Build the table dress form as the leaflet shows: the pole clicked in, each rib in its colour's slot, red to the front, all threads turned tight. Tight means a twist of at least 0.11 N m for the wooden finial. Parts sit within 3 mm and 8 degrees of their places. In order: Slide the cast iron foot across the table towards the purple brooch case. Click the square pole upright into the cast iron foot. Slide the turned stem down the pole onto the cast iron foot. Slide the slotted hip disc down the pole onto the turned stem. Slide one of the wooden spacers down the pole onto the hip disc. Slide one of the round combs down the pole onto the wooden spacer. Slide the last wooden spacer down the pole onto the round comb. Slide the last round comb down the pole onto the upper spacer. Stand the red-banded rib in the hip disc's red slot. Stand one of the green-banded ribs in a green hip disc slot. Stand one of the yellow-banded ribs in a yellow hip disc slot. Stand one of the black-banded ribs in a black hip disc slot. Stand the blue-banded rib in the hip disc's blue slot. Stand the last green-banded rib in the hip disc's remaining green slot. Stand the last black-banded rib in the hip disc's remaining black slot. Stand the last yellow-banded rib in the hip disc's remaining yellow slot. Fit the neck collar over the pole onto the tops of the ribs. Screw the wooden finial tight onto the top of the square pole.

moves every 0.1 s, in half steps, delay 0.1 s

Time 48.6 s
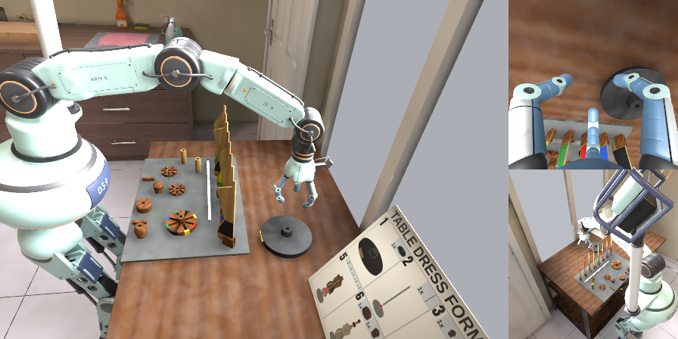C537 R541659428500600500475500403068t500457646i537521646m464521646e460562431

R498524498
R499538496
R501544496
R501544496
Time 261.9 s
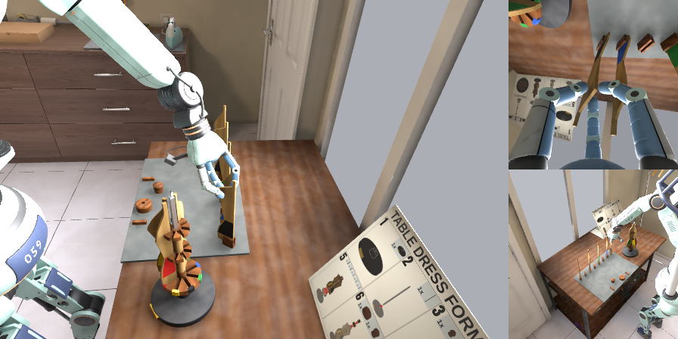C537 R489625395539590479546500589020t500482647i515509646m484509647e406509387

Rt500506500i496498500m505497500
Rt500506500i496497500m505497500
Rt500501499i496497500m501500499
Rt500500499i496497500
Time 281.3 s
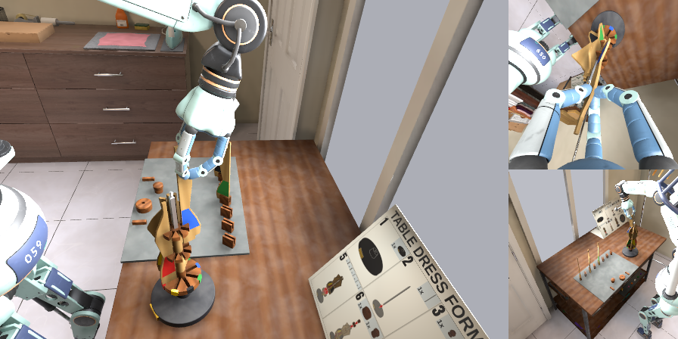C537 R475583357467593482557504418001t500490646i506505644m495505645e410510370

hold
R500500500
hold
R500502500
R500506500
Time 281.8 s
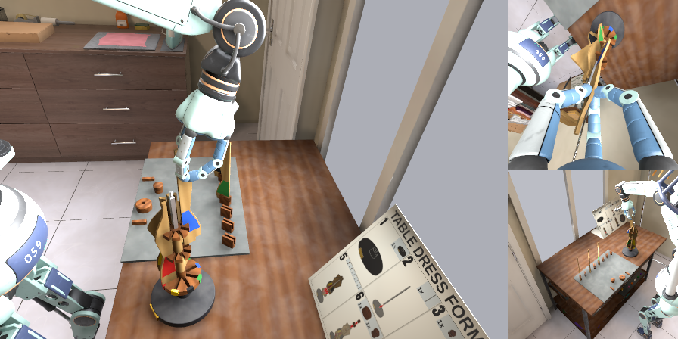C537 R475584357468593482557504418001t500490646i506505644m495505645e410510370

R500514500
R500518500
R500512500
hold
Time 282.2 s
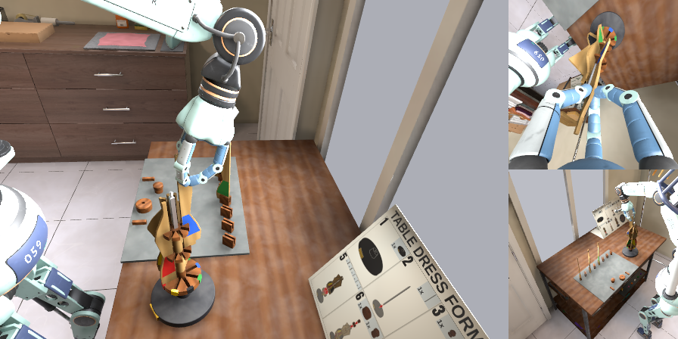C537 R475587357468593482557504418001t500490646i506505644m495505645e410510370

hold
R500528500
R500558500
R500570500
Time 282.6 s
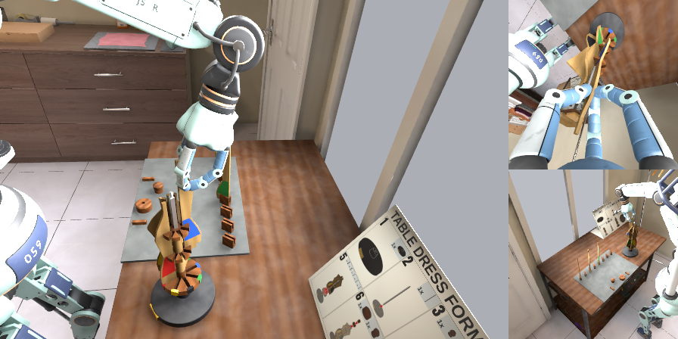C537 R475591357468593482557504418001t500490646i506505644m495505645e411511370

R500566500
R498552500
R498536500
R498518498
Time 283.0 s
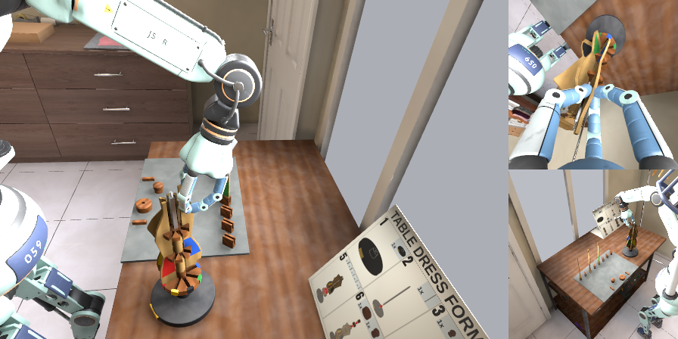C537 R475605357468593482557504418001t500490646i506505644m495505645e415514370

hold
hold
hold
hold
R502504500
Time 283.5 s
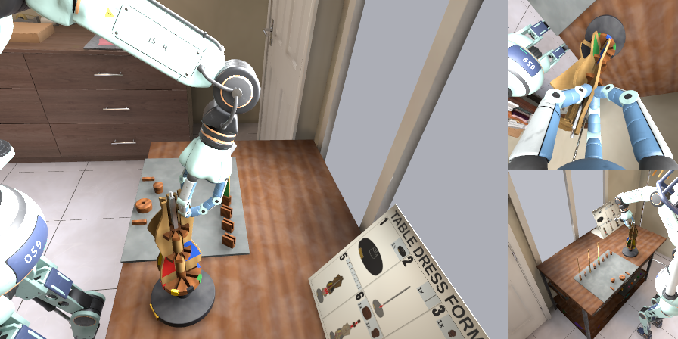C537 R475605356468593482557504418001t500490646i506505644m495505645e415514370

R502512500502500500500
R500516500
R500516500
R500514500
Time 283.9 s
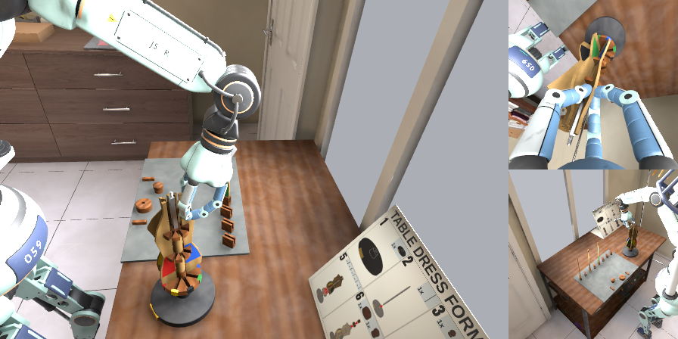C537 R475608356468593483557505418001t500490646i506505644m495505645e416515370

R500510500
hold
hold
hold
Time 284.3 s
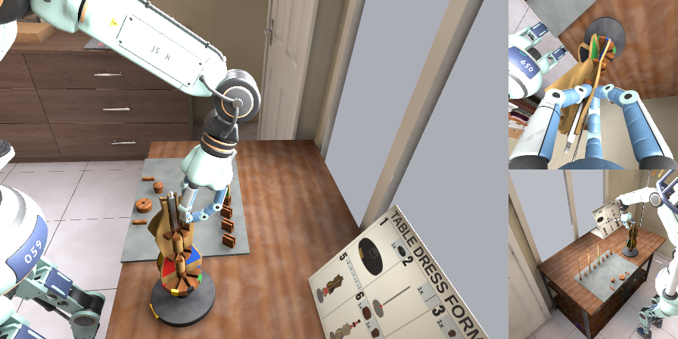C537 R475609356468593483557505418001t500489646i506505644m495505645e416515370

Rt500517490i484489488m518488487
Rt500508496i492495495m508494495
Rt500499500i501500500m499500500
Rt500497500i502501500m498501500
Rt500496500i504502500m496502500
Rt500495500i505502501m494503501
Rt500495500i506502502m493503501
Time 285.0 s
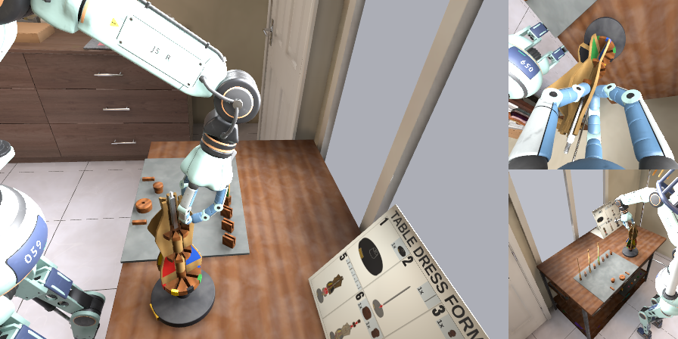C537 R475609356468593483557505418010t500485646i509507644m491507645e416515370

Rt500497500i505502502m494502501
Ri504501501
hold
hold
hold
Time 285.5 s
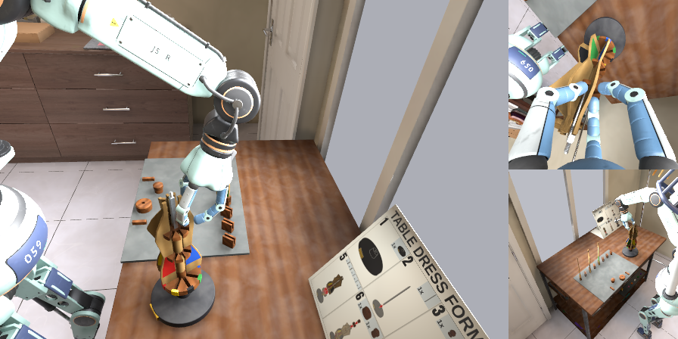C537 R475609356468593483557505418019t500482646i515509646m485509646e416515370

R500500498m499500500
hold
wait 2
R500466500
R500430500
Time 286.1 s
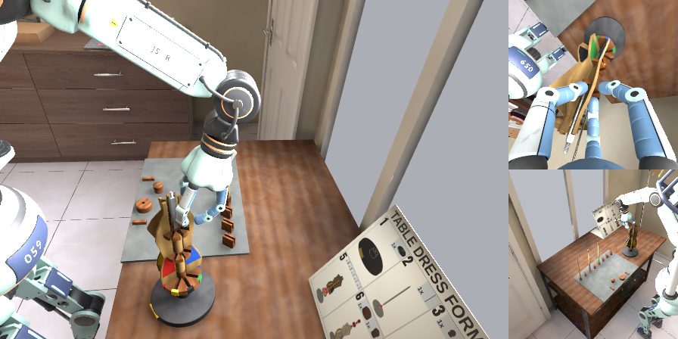C537 R475609356468593483557505418020t500482646i515509646m484509646e416515370

R500416500
R499416504500498500500i501501500
R501422525504486499500
R502434551509472498500
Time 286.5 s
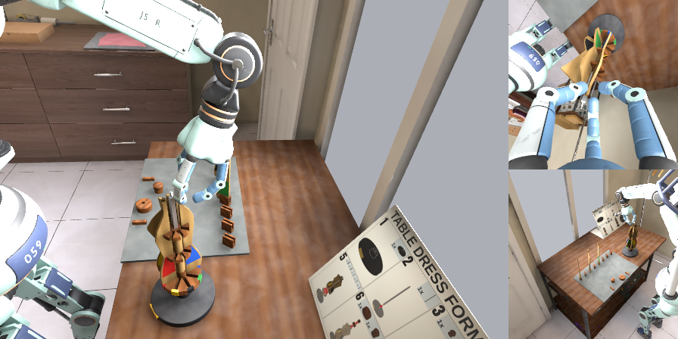C537 R475592356468593483558505419020t500482646i515509646m484509646e411511370

R501448576511460498500
R502454594513452496500
R501456600515448495500
R501456598515448495500
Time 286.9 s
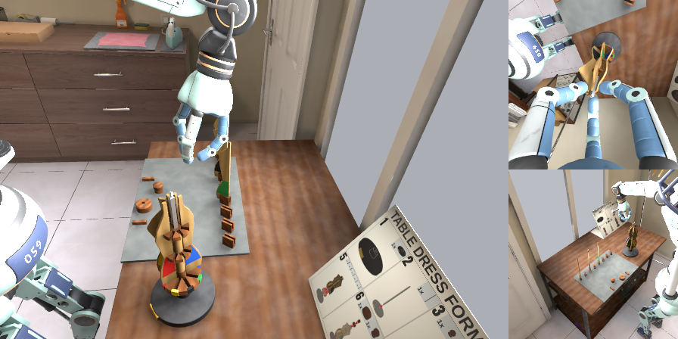C537 R475579375477596482582509443021t500482646i516509646m484509646e404506377

R501458596513448496500
R501464596511446496500
R500488582509450494500
R500516563509458496500
